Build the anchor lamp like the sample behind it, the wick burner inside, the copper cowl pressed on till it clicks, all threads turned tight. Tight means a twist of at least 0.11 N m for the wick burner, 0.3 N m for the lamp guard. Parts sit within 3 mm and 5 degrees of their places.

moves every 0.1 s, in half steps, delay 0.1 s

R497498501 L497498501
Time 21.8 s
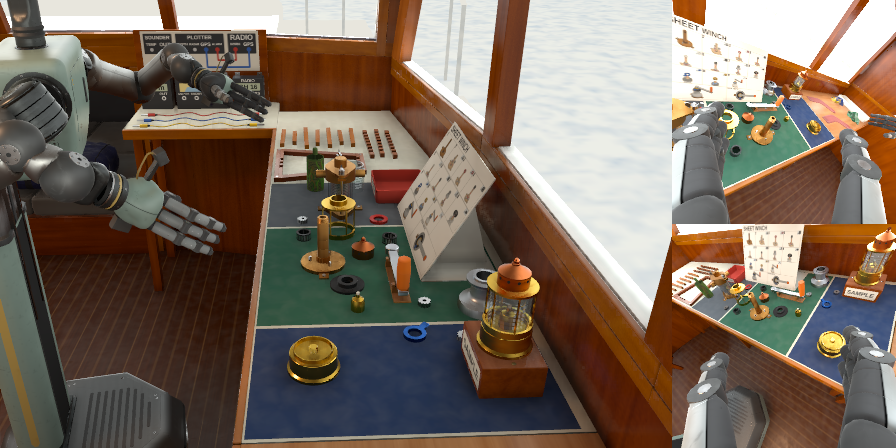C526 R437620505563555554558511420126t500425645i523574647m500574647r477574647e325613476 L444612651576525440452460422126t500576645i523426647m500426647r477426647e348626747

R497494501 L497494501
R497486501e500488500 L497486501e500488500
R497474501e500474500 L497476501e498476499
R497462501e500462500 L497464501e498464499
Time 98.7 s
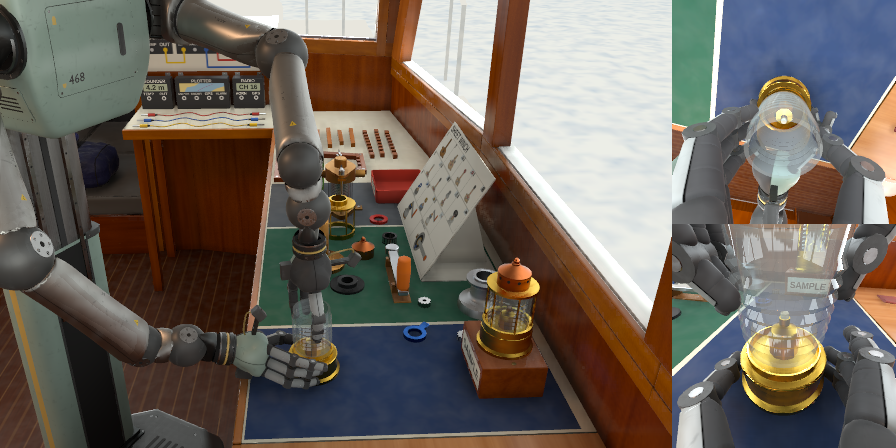C526 R488692499595526519522490403088t500446645i523574647m500552646r477550646e382613459 L490672500500600501526501404068t500543645i523463647m500457647r477464646e474562562

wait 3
L499506502
L500514500
L499518502
L497514501
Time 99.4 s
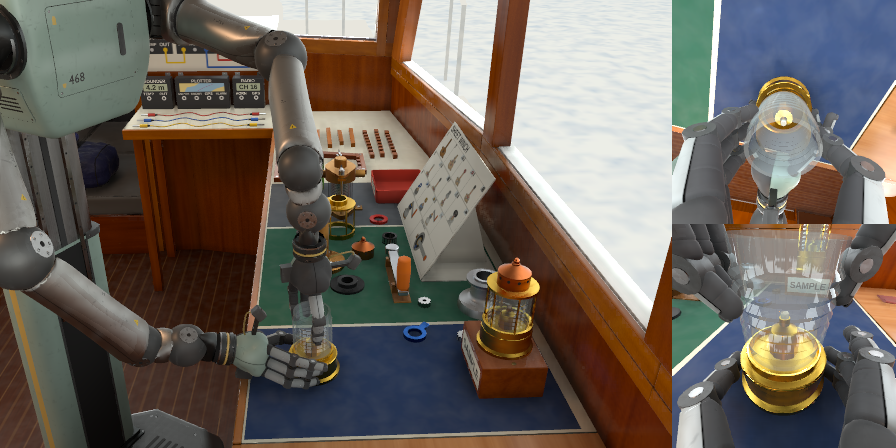C526 R488692499595526519522490403088t500446645i523574647m500552646r477550646e382613459 L490673500500600501526500404068t500543645i523463647m500457647r477464646e473563561

L497506501
L497502501
hold
hold
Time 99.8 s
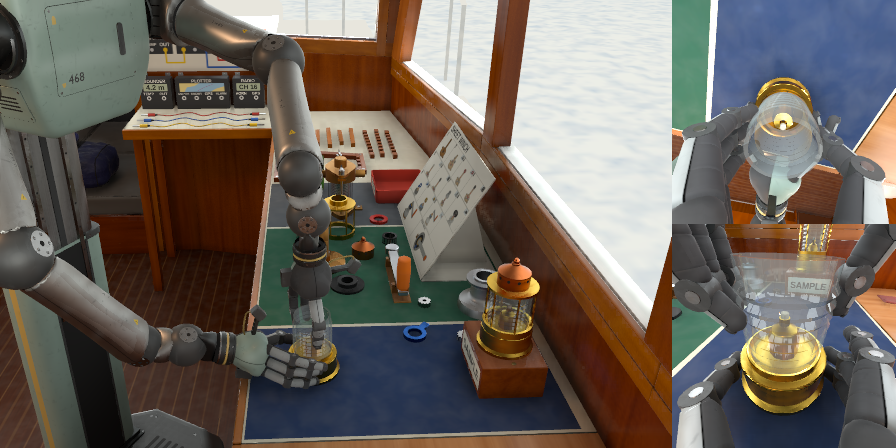C526 R487692499595526519523490403088t500446645i523574647m500552646r477549646e382613459 L490675501500600501526501404068t500543645i523463647m500457647r477464646e472564561

Lt500485498i500509499m500513499r500506499
L498500499t500495500i500503500m500505500r500502500
L498498499t500501500i500499500m500499500r500499500
L500494500
L500478500t500501500
L499458502500498500500t500501500i500499500m500499500r500499500
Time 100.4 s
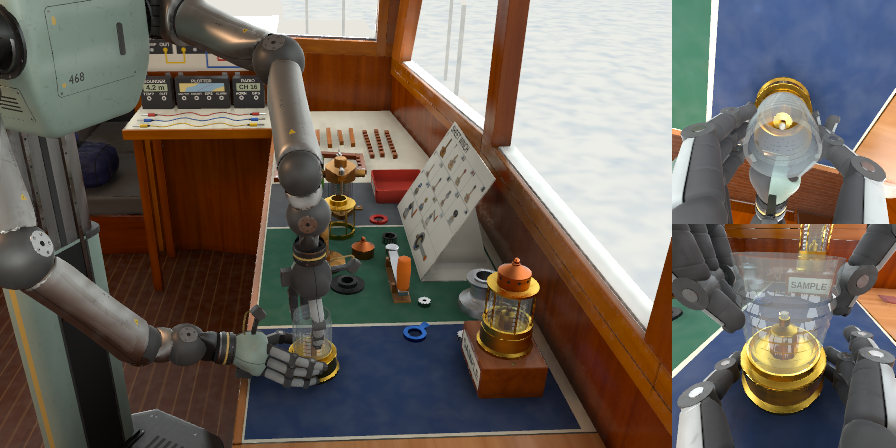C526 R487692499595526519523490403088t500446645i523574647m500552646r477549646e382613459 L490675501500600501526501404072t500544645i523461647m500455647r477463646e472564561

L499436510500496500500t500503500i500497500m500497500r500497500
L499430525500494500500t500507500i500491500m500493500r500490500
L506446553500492500500t500510500i500488500m500491500r500486500
L509472582500492500500t500508500i500489500
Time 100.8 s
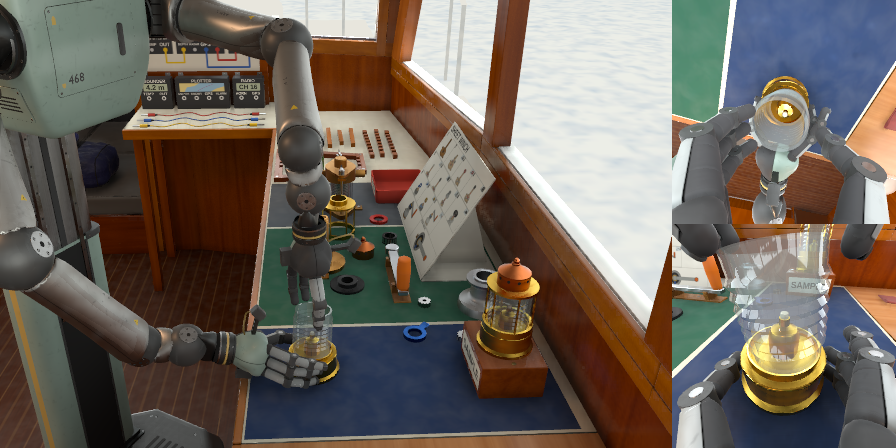C526 R487692499595526520523490403088t500446645i523574647m500552646r477549646e382613459 L490663502501600500529500404077t500547645i523458647m500452647r477460646e477556566

L512486604500492500500t500504500i500494500m500497500
L512490615499492502500m500501500
L513492619499492502500
L511492619500492500500
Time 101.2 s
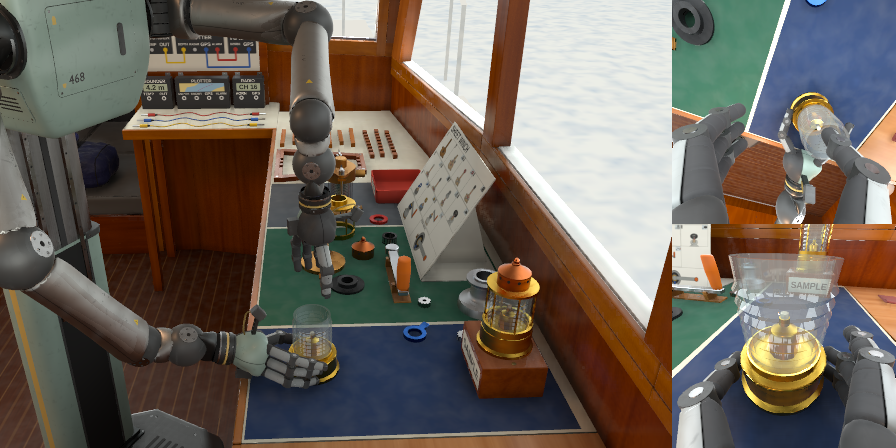C526 R487692499595526519523490403088t500446645i523574647m500552646r477549646e382613459 L493659523500600500535500406089t500554645i523449647m500446647r477448646e487552587

L510494620502492501500e516484603
L512496621502490501500
L513498619502490501500
L511498619500492500500
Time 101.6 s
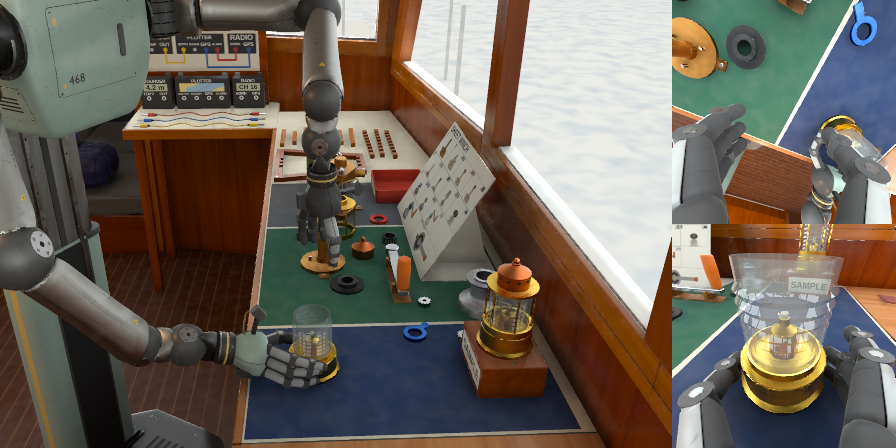C526 R487692499595526519523490403088t500446645i523574647m500552646r477549646e382614459 L495657549500600500541500409088t500553645i523449647m500447647r477448646e490548612

L510498620500492500500
L512498621500492500500
L511500619502490501500e470492602
L512500617502490501500e464492595
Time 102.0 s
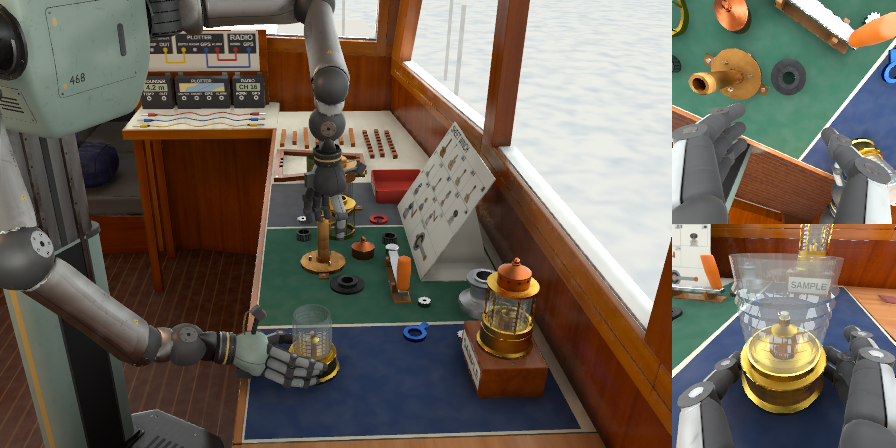C526 R487692499595526519523490403088t500446645i523574647m500552646r477549646e382614459 L497657576501600500547499412088t500553645i523449647m500447647r477448646e486548637

L512500617502492501500e456498593
L511502619500492500500
L509502618500490500500e441514589
L510502616500490500500e438516578
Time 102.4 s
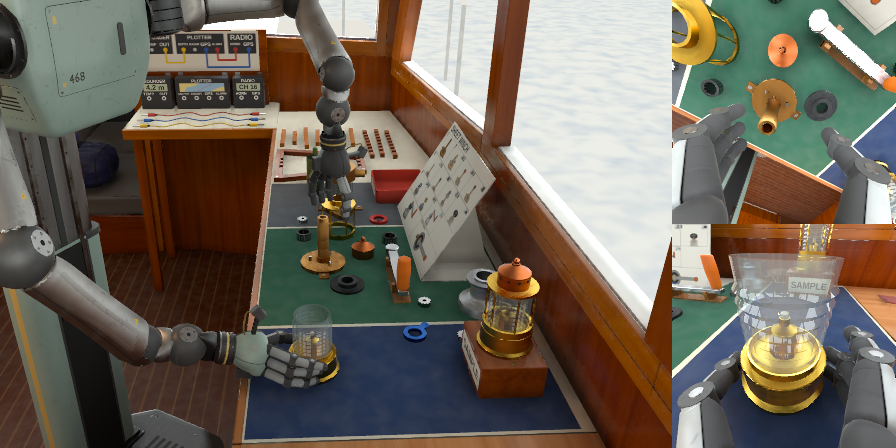C526 R487692499595526519523490403088t500446645i523574647m500552646r477549646e382613459 L500658602500600500553500415088t500553645i523449647m500447647r477448646e476547659

L511504619502492501500
L510506614502492501500
L508508609500492500500
L509508601500492500500
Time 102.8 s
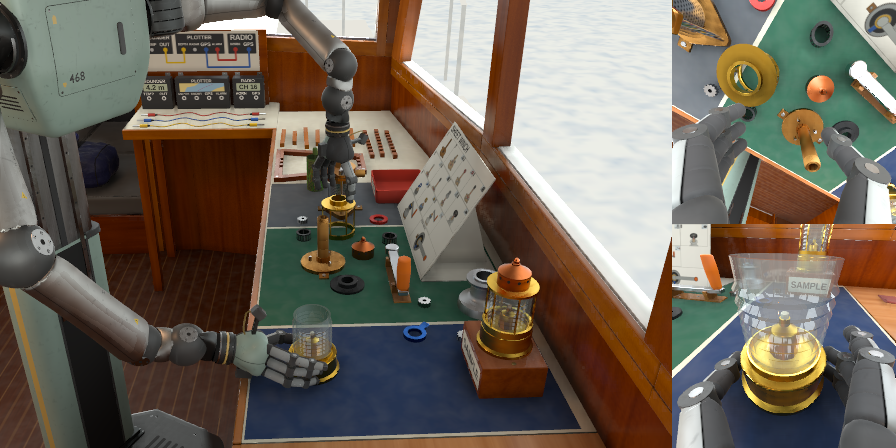C526 R487692499595526519523490403088t500446645i523574647m500552646r477549646e382613459 L502659628500600500559500419088t500553645i523449647m500447647r477448646e462550675

L507510575500494500500
L504510548501496498500
L500506523503498499500
L498500506
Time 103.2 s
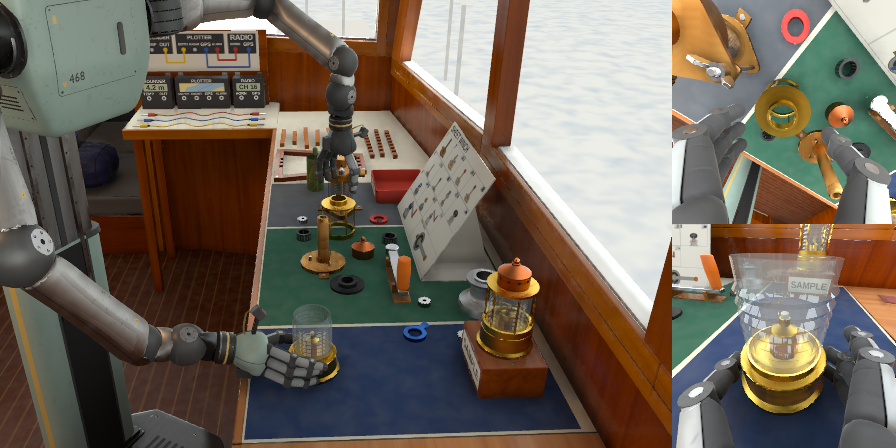C526 R488692499595526519523490403088t500446645i523574647m500552646r477549646e382613459 L504662645500600499562499422088t500553645i523449647m500447647r477448646e453551682

hold
hold
hold
hold
L498498495
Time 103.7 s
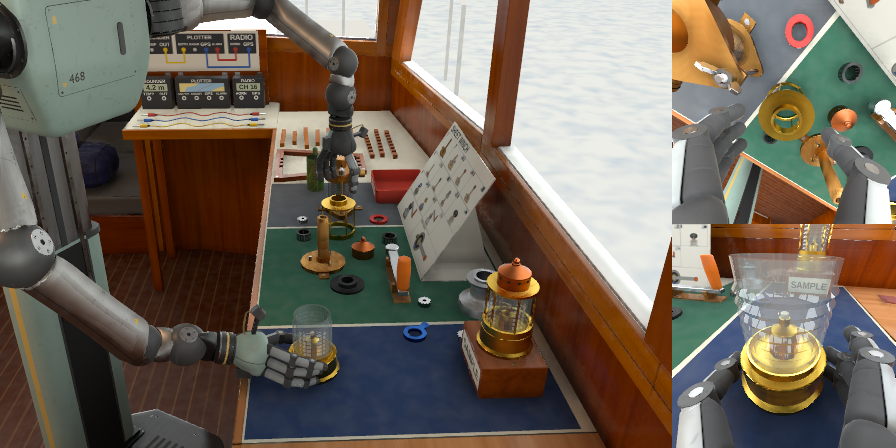C526 R487692499595526519523490403088t500446645i523574647m500552646r477549646e382613459 L504662646500600500563500422088t500553645i523449647m500447647r477448646e453551682

hold
L497498497
hold
hold
L494512492t500497500i500501500m500502500r500503501
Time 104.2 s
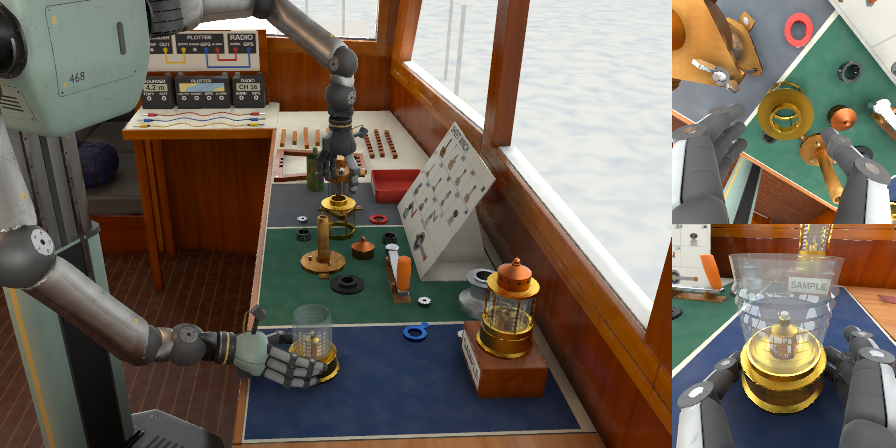C526 R487692499595526519523490403088t500446645i523574647m500552646r477549646e382613459 L504662646500600500563500422088t500553645i523449647m500447647r477448646e454551682

L491528484t500493500i500505500m500505500r500507501
L494536487t500490500i500508500m500508500r500510500
L496538494t500490500i500511500m500511500r500511500
L496532499t500492500i500510500m500511500r500504500
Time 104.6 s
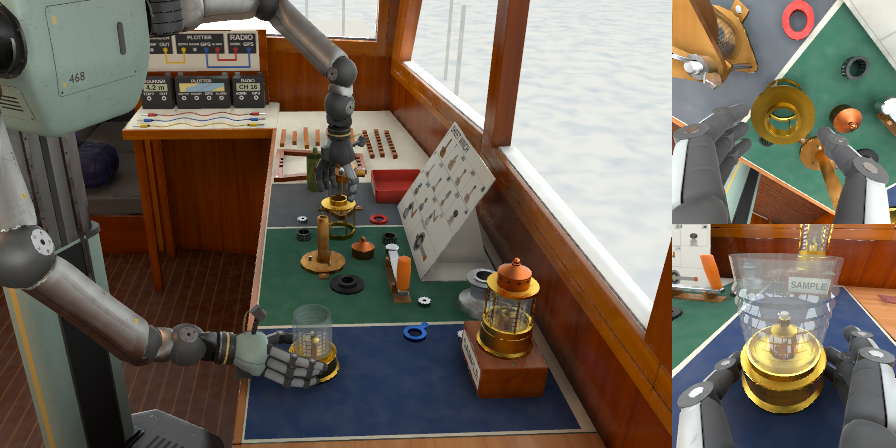C526 R488692499595526519523490403088t500446645i523574647m500552646r477549646e382613459 L503668644500600501563500422076t500547645i523454647m500453647r477455647e456552680

L496524499i500504500m500505500r500504500
L498512499t500501500i500500499m500500499r500501500
L498502499t500496499i500506499m500506499r500508499
Lt500495499i500508499m500507499r500509499
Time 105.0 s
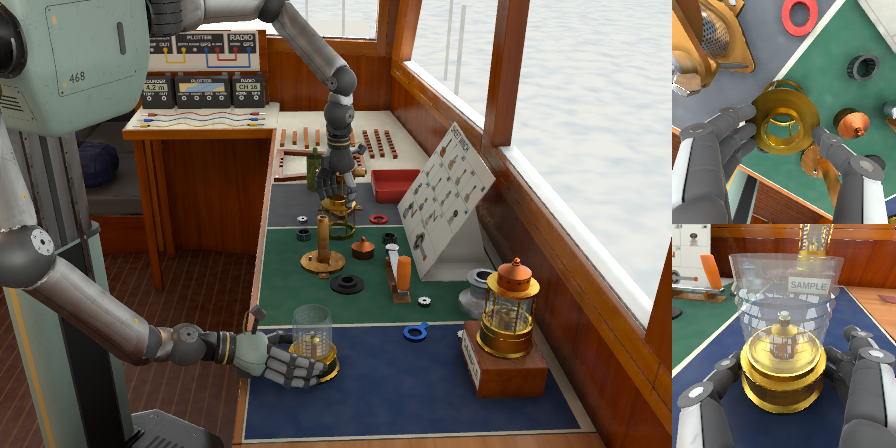C526 R487692499595526519523490403088t500446645i523574647m500552646r477549646e382613459 L503673644500600501563500422065t500543645i523460647m500460646r477459647e459553678

Li500507500
L499498497498500499500m500504500
L500498500t500495499i500502500m500502500r500508499
L501498504t500494499i500502500m500502500
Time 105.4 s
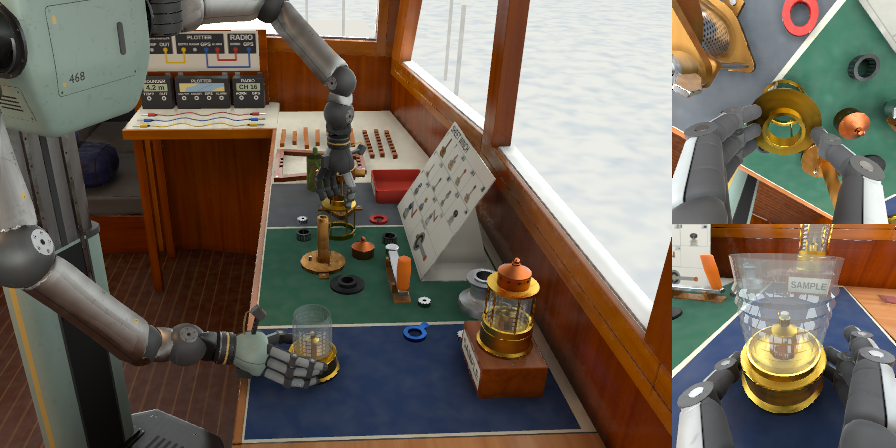C526 R487692499595526519523490403088t500446645i523574647m500552646r477549646e382613459 L503673644500600500563500422057t500541645i523466646m500466646r477461647e459553678

Lt500493499i500502500m500502500r500509499
Lt500491499i500503500m500502500
Lm500502500
Lt500490499i500503500m500502500r500510499
Lt500489499m500502500
Lt500488499i500503500m500502500r500511499
Lt500487499m500502500
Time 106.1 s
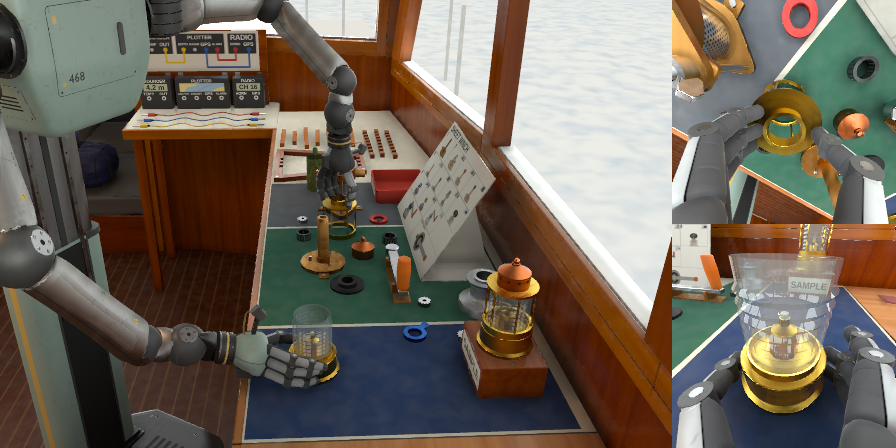C526 R488692499595526519523490403088t500446645i523574647m500552646r477549646e382613459 L503673644500600500563500422054t500541645i523470646m500469646r477461647e458553678

Lt500486498i500503499m500503499r500512498
Lt500485498i500503499
L496496499500498500500m500504499r500513498
L496478499500494500500t500484497r500514498
L499452497500486500500t500483497i500502500m500505499
L493424489501466498500t500482497r500515498
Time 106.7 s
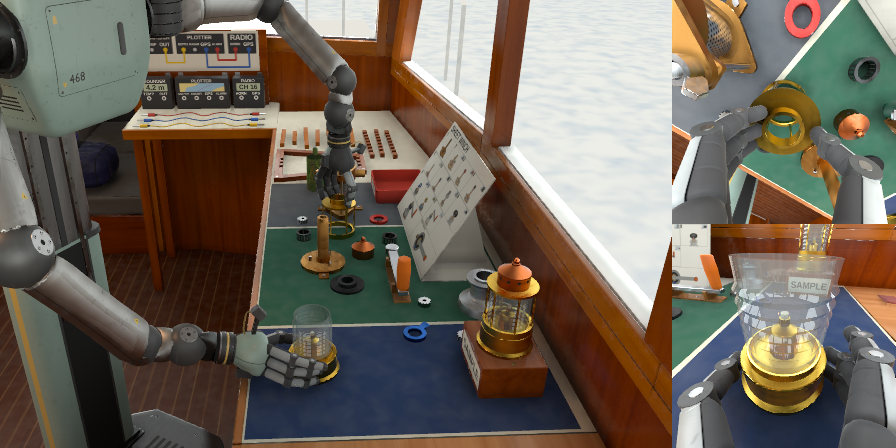C526 R488692499595526519523490403088t500446645i523574647m500552646r477550646e382613459 L503672645500600500564500423053t500540645i523473645m500469646r477460647e457553679

L487408478501448498500t500481495i500511498m500513498r500516498
L477406464500438500500t500484495i500513498m500514498r500514498
L474426461500448500500t500504503i500499502m500499502r500498502
L485464476502472501500t500506504i500497502m500497502r500496502
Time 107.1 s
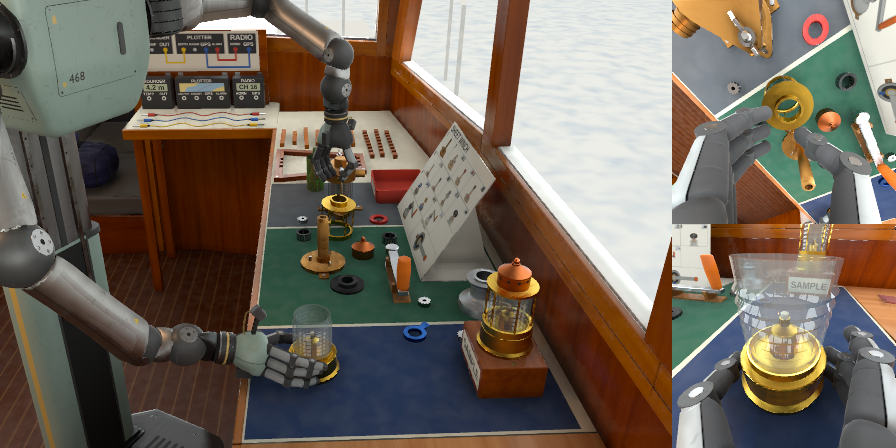C526 R487692499595526519523490403088t500446645i523574647m500552646r477549646e382613459 L500654640501600500586499450021t500518640i523480644m500480644r477481644e451550683

Lt500505505i500499503m500498503r500498503
Lt500498501i500502500m500502500r500502500
L498498499t500502501i500500501m500499500r500499500
Lt500499501i500502500m500502500r500502500
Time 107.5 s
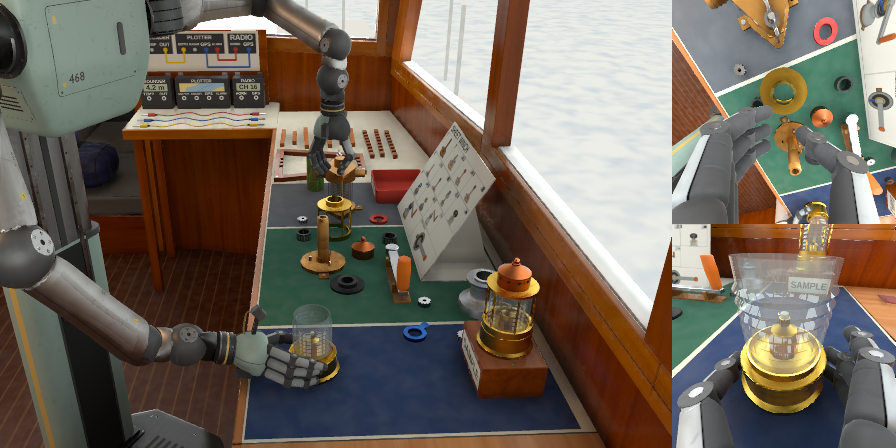C526 R488692499595526519523490403088t500446645i523574647m500552646r477549646e382613459 L499649637500600500592500461026t500522644i523479647m500478647r477479647e451550683

R498498499 Lt500495499i500503500m500503500r500503500
Lt500484494i500509497m500509498r500509498
Lt500475488i500514494m500514495r500514495
Lt500476488i500513495m500514495r500514495
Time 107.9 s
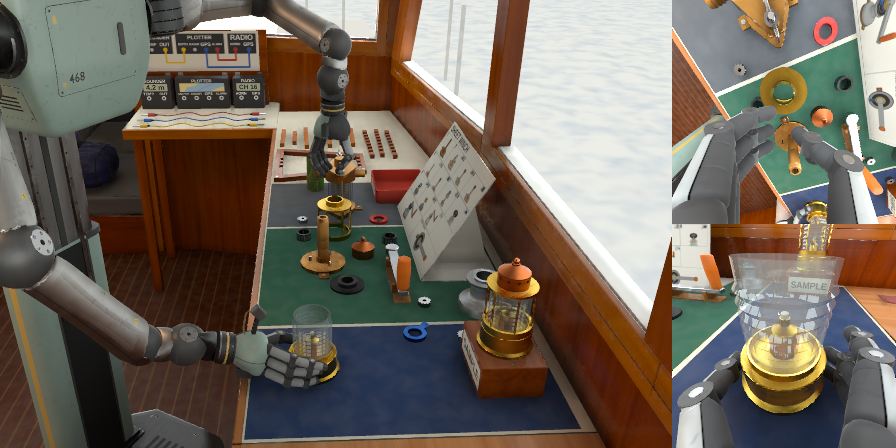C526 R487692499595526519523490403088t500446645i523574647m500552646r477550646e382613459 L499649637500600500592500461013t500514642i523484646m500483645r477484646e451550683

Lt500484492m500510497
Lt500516508i500491504m500493504r500492504
L496486501500496500500t500522509i500485505m500490503r500485505
L493472502500490500500t500524508i500482504m500487502r500482504
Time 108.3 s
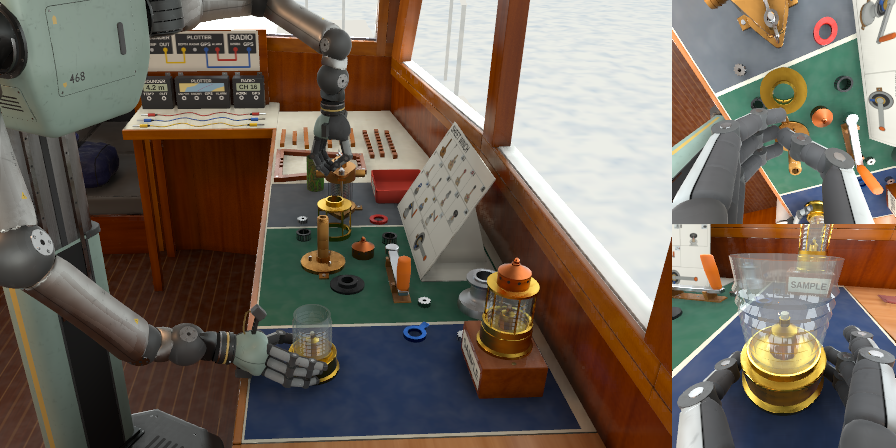C526 R487692499595526519523490403088t500446645i523574647m500552646r477549646e382613459 L499649637500600500592500461000t500505639i523490644m500487645r477490644e451550683

L479466512500478500500t500520504i500485502m500487501r500485502
L460472524501466498500t500516501i500487500m500487500r500487500
L445492536501456498500t500515500i500488500m500488500r500488500
L442518543500450500500t500514500i500488500m500488500r500488500
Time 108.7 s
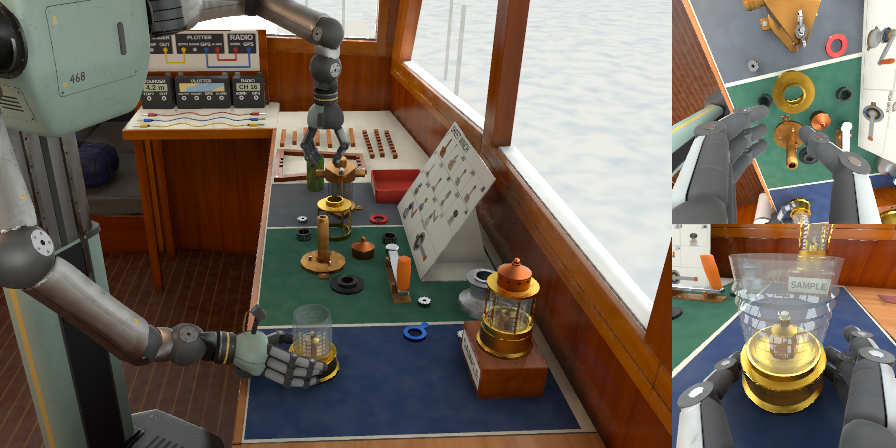C526 R487692499595526519523490403088t500446645i523574647m500552646r477549646e382613459 L493643641500600500598500480038t500528645i523472647m500472647r477472647e445550687

L468538529500450500500t500513500i500488500m500488500r500488500
L510550508500452500500t500513500i500488500m500488500r500488500
L545556486500448500500
L562556475500444500500
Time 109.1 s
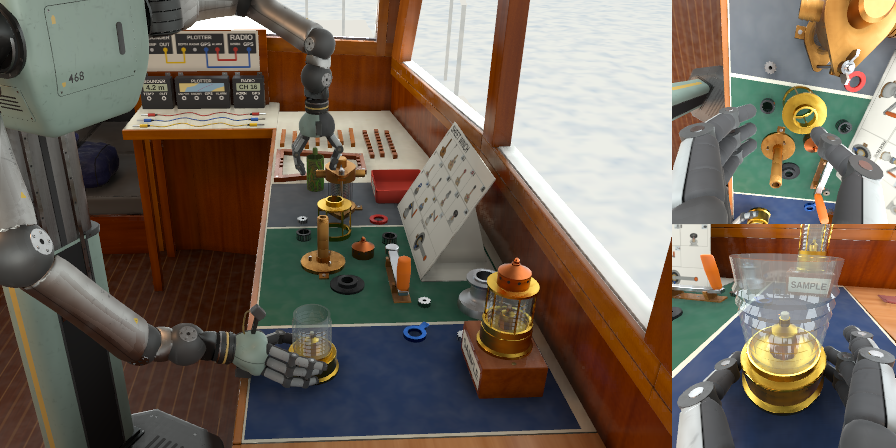C526 R487692499595526519523490403088t500446645i523574647m500552646r477549646e382613459 L490652646500600500598500518066t500542645i523459647m500458647r477459647e440551690

L550544478500454500500
L527530489501472498500
L510514495499486497500
hold
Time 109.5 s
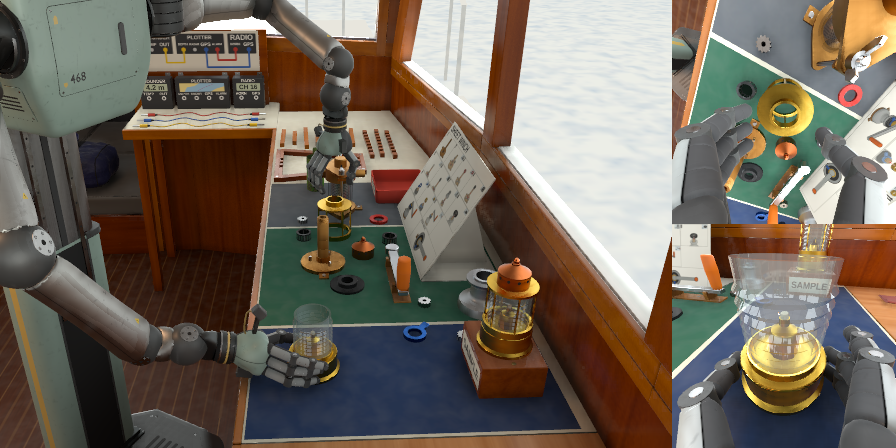C526 R488692499595526519523490403088t500446645i523574647m500552646r477549646e382613459 L500662642499600501589500546073t500546645i523456646m500455646r477456647e453551682

hold
hold
L498514499t500499500i500501500m500501500r500501500
L498532499t500496500i500504500m500504500r500504500
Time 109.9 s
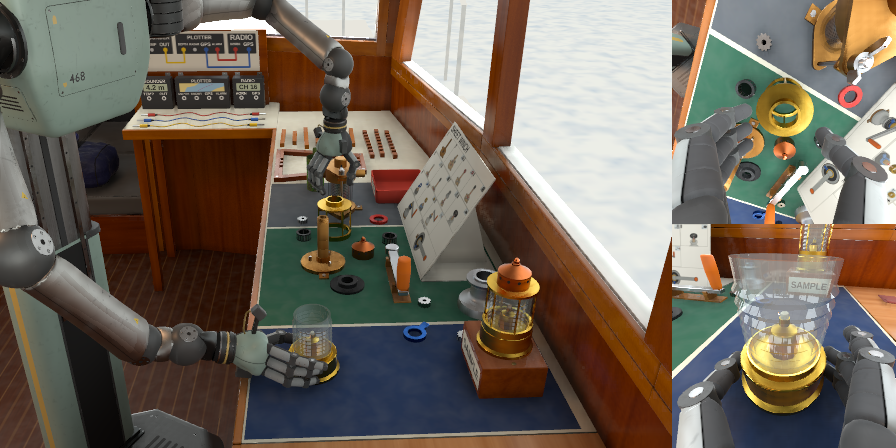C526 R488692499595526519523490403088t500446645i523574647m500552646r477549646e382613459 L500662642500600500588500547073t500546645i523456646m500455646r477456647e453552682

L498538499t500495500i500505500m500505500r500505500
L498536499t500495500i500505500m500505500r500505500
L498530499t500499500i500501500m500501500r500501500
L498522499t500492499i500504500m500504500r500504500
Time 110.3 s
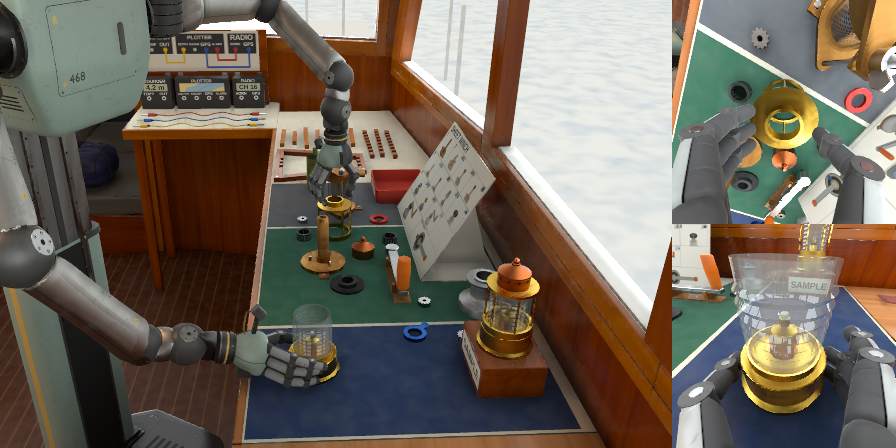C526 R488692499595526519523490403088t500446645i523574647m500552646r477549646e382613459 L501670642500600500589500546065t500542645i523460646m500460646r477460647e456553680

L496512499t500499500i500501500m500501500r500501500e511496493
L496502499t500495500i500503500m500503500r500503500
Lt500501500i500501500m500501500r500501500
hold
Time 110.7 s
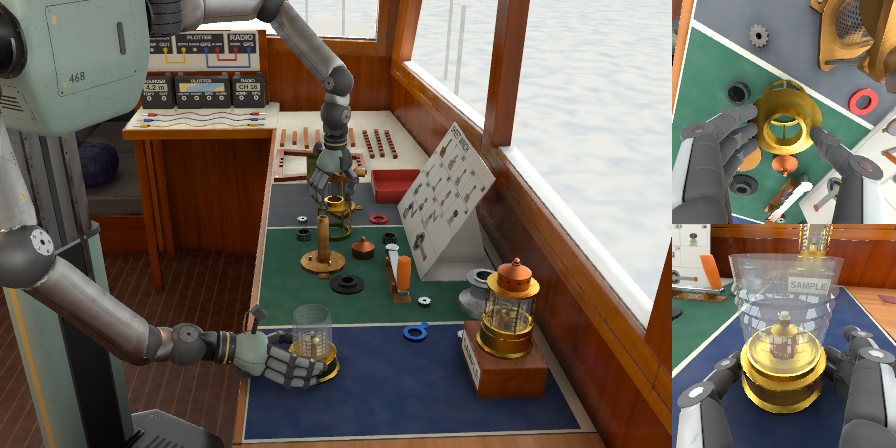C526 R487692499595526519523490403088t500446645i523574647m500552646r477549646e382613459 L500673642500600500589500546060t500539645i523462646m500461646r477462647e458553678

Lt500499500i500502500m500502500r500502500
Lt500495500i500505500m500505500r500505500
Lt500491500i500509500m500509500r500504500
Lt500488500i500512500m500512500r500500499
Lt500488500i500512500m500512500
Lt500488500i500512500m500512500
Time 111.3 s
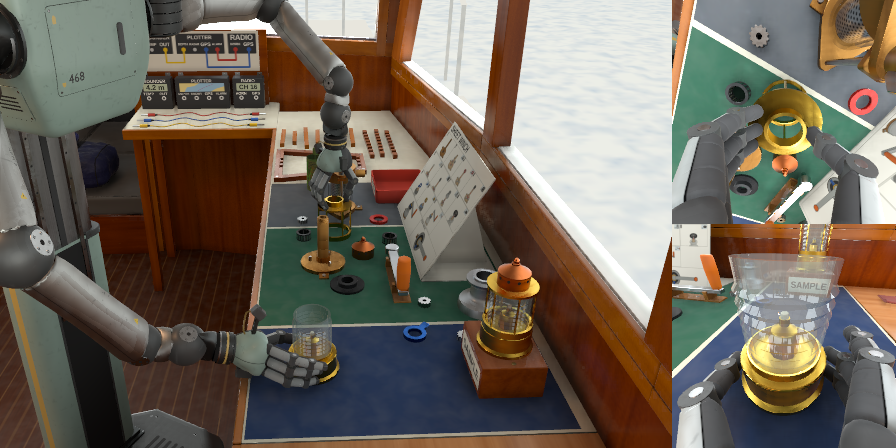C526 R487692499595526519523490403088t500446645i523574647m500552646r477549646e382613459 L501673642500600500589500546046t500533645i523470647m500469646r477461647e458553678

Lt500499500i500499500m500499500r500501500
Lt500489497i500502499m500506499r500506500
Lt500478492i500506497m500512497r500512499
Lt500470488i500513496m500517496r500516498
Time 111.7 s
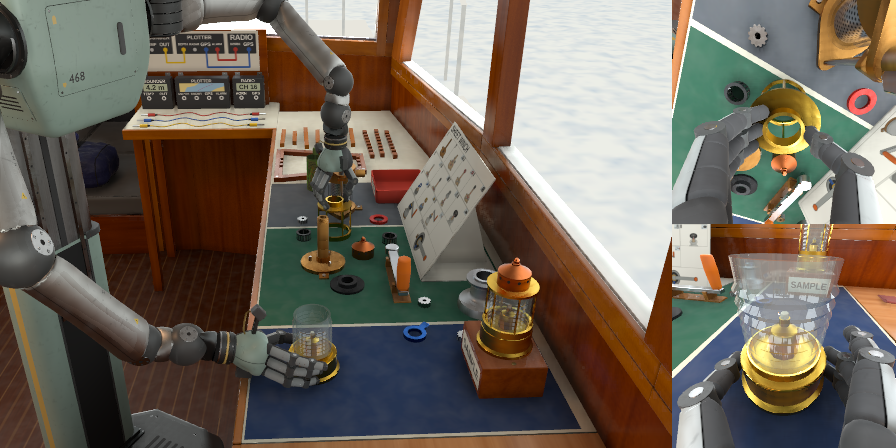C526 R488692499595526519523490403088t500446645i523574647m500552646r477549646e382613459 L501673642500600500589500546043t500531645i523475646m500469647r477464646e458553679

L496498499t500472489i500511497m500518495
L494480498502496501500t500471489i500514496m500523494r500510498
L494456498500490500500i500515496m500524494
L493426491501480498500t500474490m500525494
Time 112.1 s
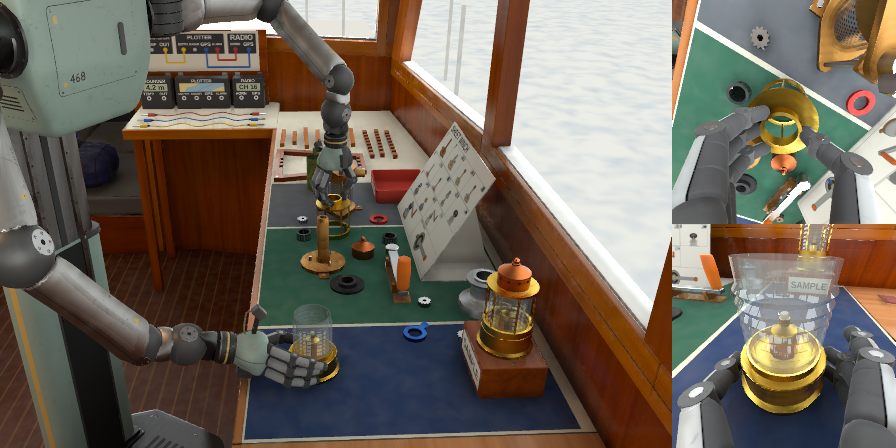C526 R488692499595526519523490403088t500446645i523574647m500552646r477549646e382613459 L501670642499600500588500548041t500526644i523475646m500468647r477479644e457553679

L485404482501468498500t500474490i500517495m500526493
L477400464501462498500
L469408449500460500500
L465422437500462500500
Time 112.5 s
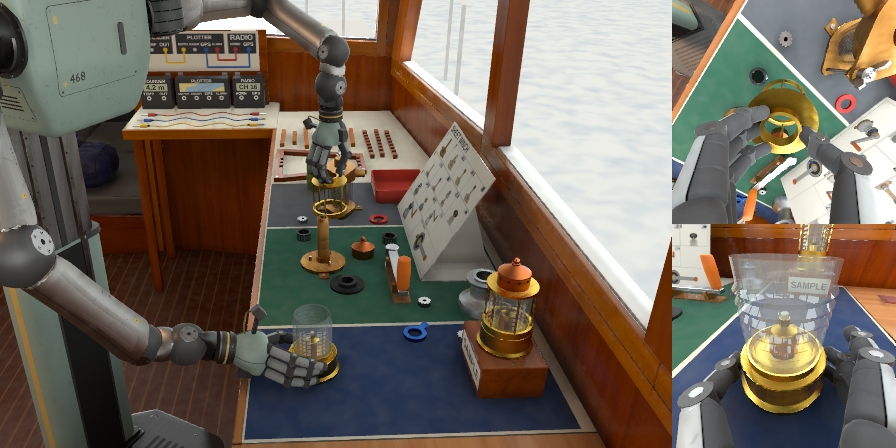C526 R488692499595526519523490403088t500446645i523574647m500552646r477549646e382613459 L497651637501600500573499568041t500526644i523475646m500468647r477479644e451550684

L463434432500464500500
L468452440500470500500
L475466451500476500500
L480472455500480500500
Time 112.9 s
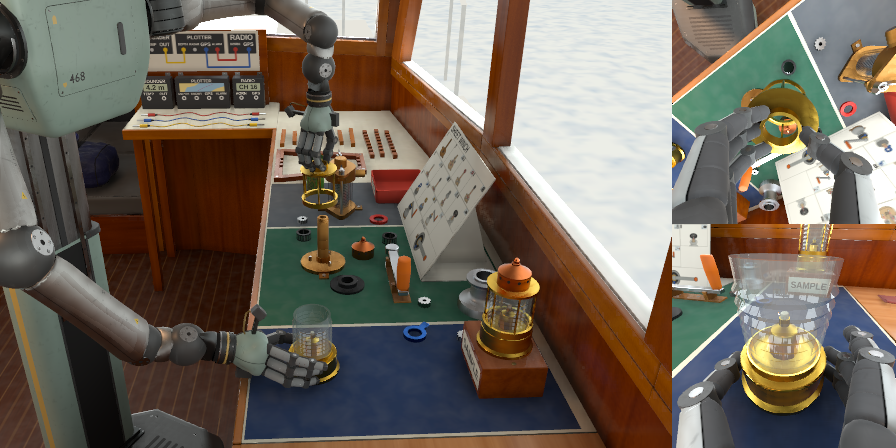C526 R488692499595526519523490403088t500446645i523574647m500552646r477549646e382613459 L491639623501600500554499584041t500526644i523475646m500468647r477479644e453549682

L480474455499480502500
L478472441500476500500
L477470426500470500500e550478454
L477468411500466500500e563462437
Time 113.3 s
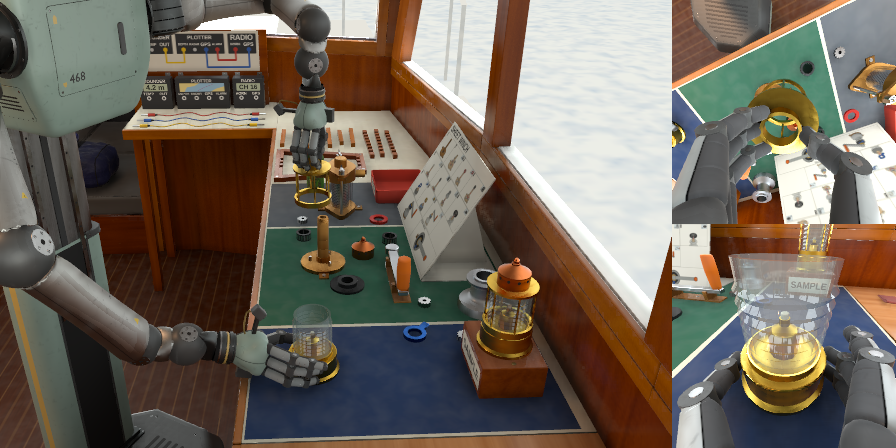C526 R488692499595526519522490403088t500446645i523574647m500552646r477549646e382613459 L487634612500600500539500592041t500526644i523475646m500468647r477479644e460547677

L478468401500462500500e567444418
L482472396500458500500e566434405
L486474395499458497500e557430395
L491480393499458497500e551444393
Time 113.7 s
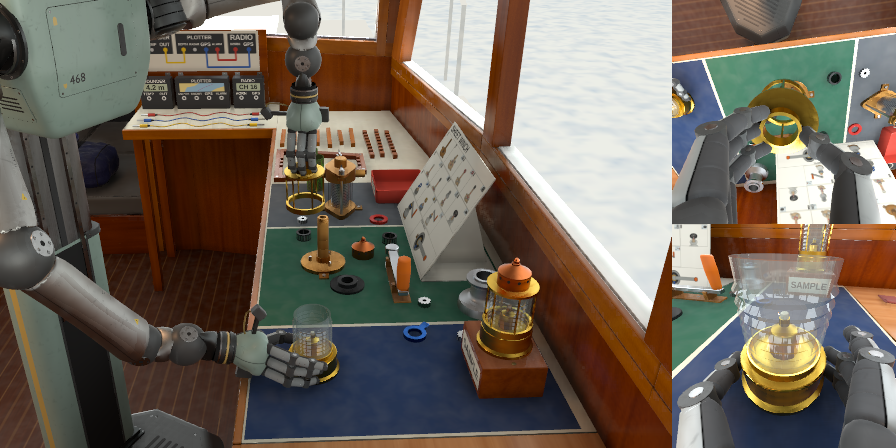C526 R488692499595526519523490403088t500446645i523574647m500552646r477549646e382614459 L483628590500600501511500599041t500526644i523475646m500468647r477479644e474536660

L493484394498460499500e543470392
L497488390498460499500e537484390
L501490390498460499500e529488389
L505494391498460499500e521492393
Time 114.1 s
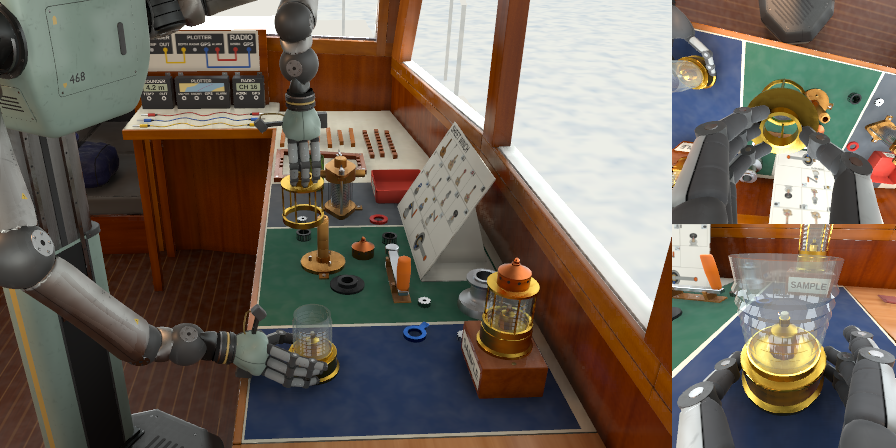C526 R488692499595526519522490403088t500446645i523574647m500552646r477549646e382613459 L483626566500600501480499598041t500526644i523475646m500468647r477479644e484527636

L507498392498460499500e510482389
L509502393498458499500e504486389
L511502391498460499500e500502394
L510508393498460499500e496518397
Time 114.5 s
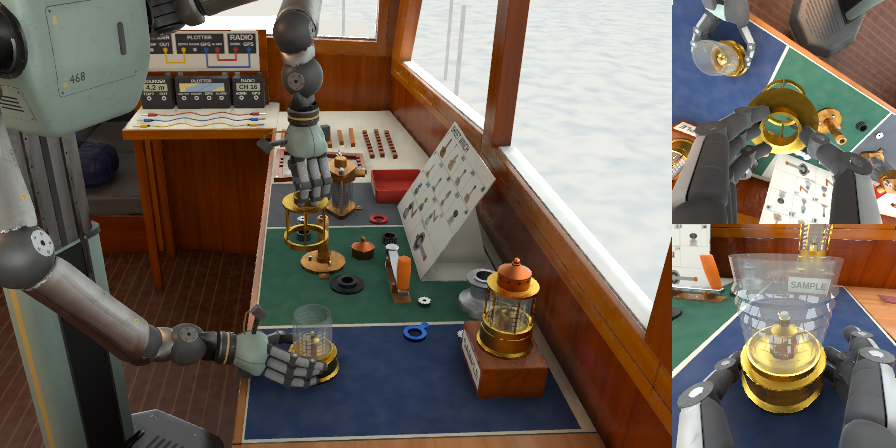C526 R488692499595526519523490403088t500446645i523574647m500552646r477549646e382613459 L486626543500600501451499587041t500526644i523475646m500468647r477479644e487524611

L510512393497460497500e491524399
L509518397497460497500e485530399
L508522399498460499500e480536402
L505528404498462499500e474542401
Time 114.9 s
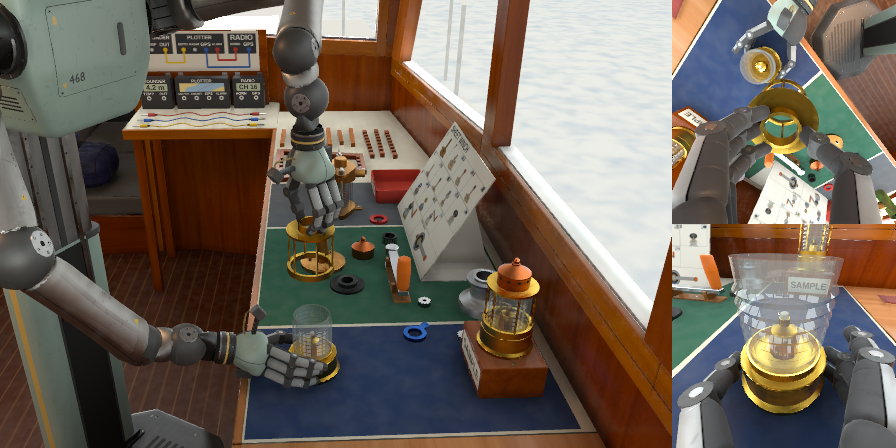C526 R488692499595526519523490403088t500446645i523574647m500552646r477549646e382613459 L489630519500600500427500569041t500526644i523475646m500468647r477479644e485529589

L503534414498466499500e470538413
L501530439499474497500
L498520463499482497500
L497510484
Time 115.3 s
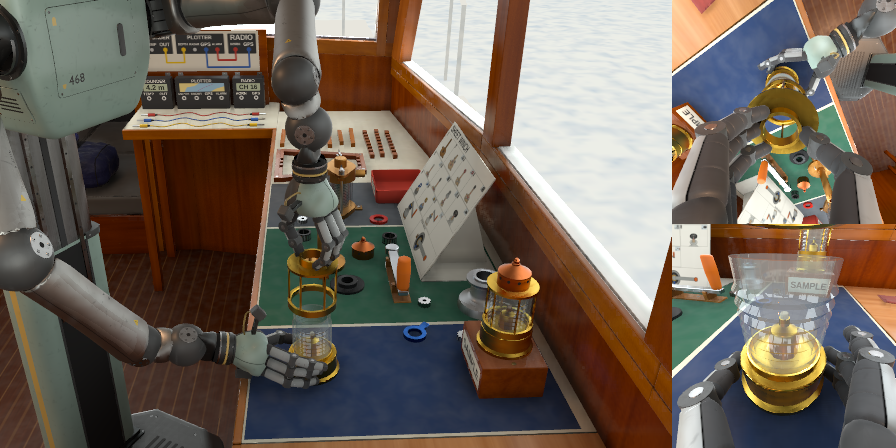C526 R487692499595526519523490403088t500446645i523574647m500552646r477549646e382613459 L490637502500600501413500550041t500526644i523475646m500468647r477479644e479537570

L498500499498498499500
Lt500475491m500527492
hold
L499496502
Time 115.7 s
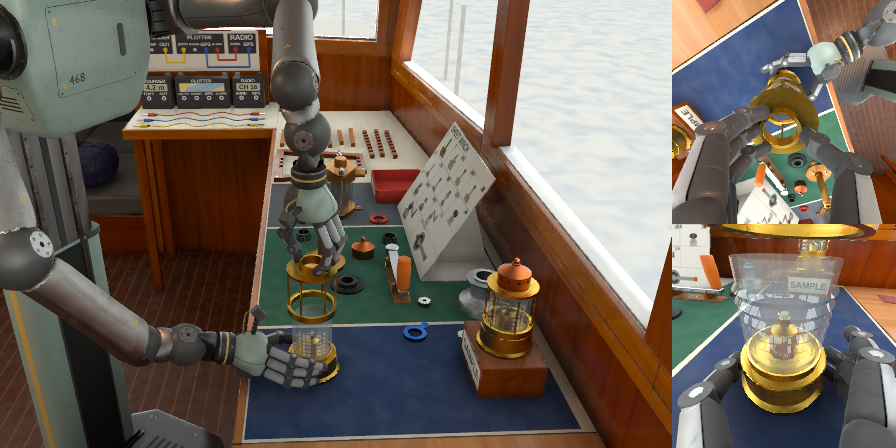C526 R487692499595526519523490403088t500446645i523574647m500552646r477549646e382613459 L490639501500600500412500548041t500526644i523475646m500468647r477479644e478539568

hold
hold
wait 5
L500498506
hold
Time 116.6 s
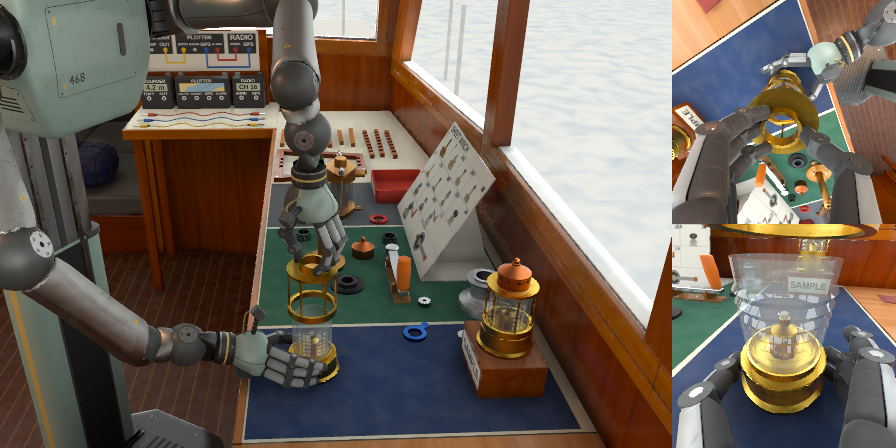C526 R487692499595526519523490403088t500446645i523574647m500552646r477549646e382613459 L490639501500600500412500548041t500527644i523476646m500468647r477480644e479539568

hold
hold
L492508504497500497500
L488522504496500494500
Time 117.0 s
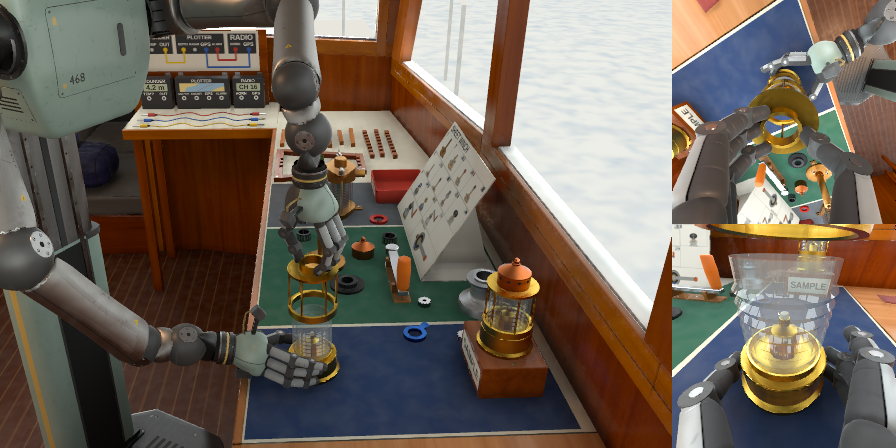C526 R487692499595526519523490403088t500446645i523574647m500552646r477549646e382613459 L490639502501600500412501548041t500527644i523476646m500468647r477480644e479539569

L490540505
L497552503
L499560502
L497558501
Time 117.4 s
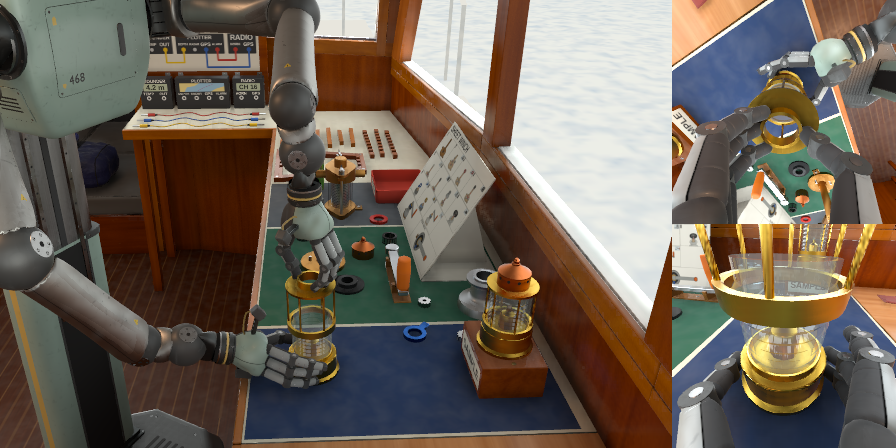C526 R487692499595526519523490403088t500446645i523574647m500552646r477549646e382613459 L489649502503600498412503548041t500527644i523476646m500468647r477480644e479544569

L497546501
L497530501
L497514501
hold
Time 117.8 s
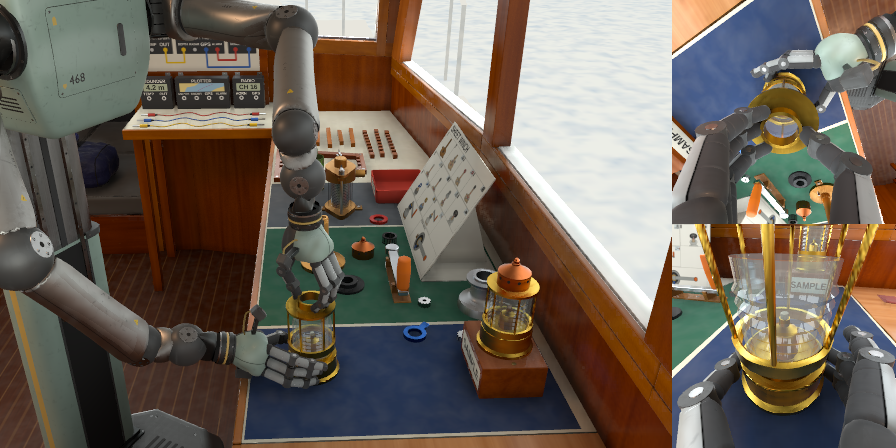C526 R487692499595526519523490403088t500446645i523574647m500552646r477549646e382613459 L489659502503600499412503548041t500527644i523476646m500468647r477480644e478552567

hold
hold
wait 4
L501502503e496498492
L501508503
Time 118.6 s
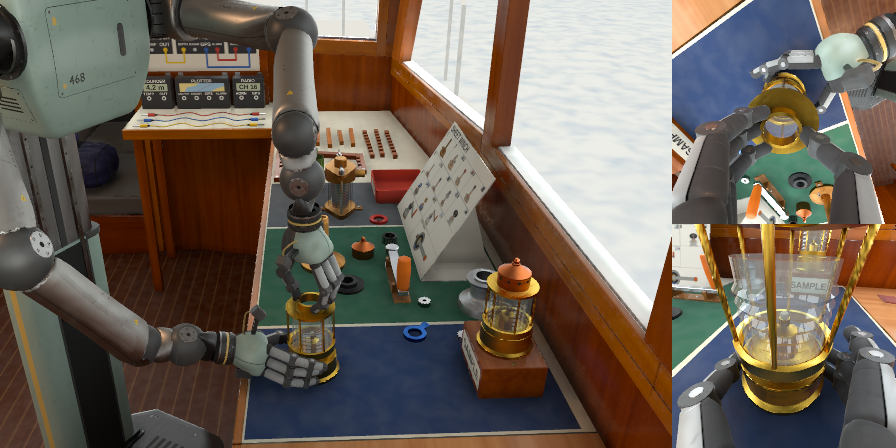C526 R487692499595526519523490403088t500446645i523574647m500552646r477549646e382613459 L489659502503600498412503548041t500527644i523476646m500468647r477480644e478552567

L499510502
L497508501
hold
hold
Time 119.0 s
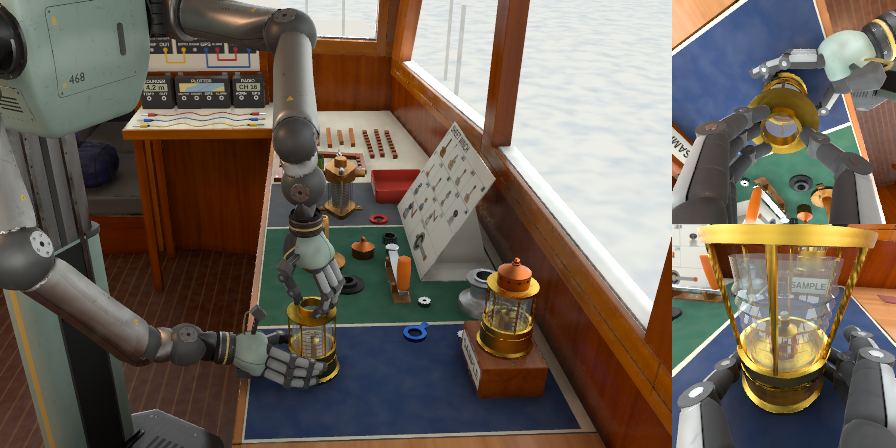C526 R488692499595526519522490403088t500446645i523574647m500552646r477549646e382613459 L490662502503600499412503548041t500527644i523476646m500468647r477480644e478553566

hold
L495498502
L495498502500508500500
L497500503500544500500
L499500504500586500500
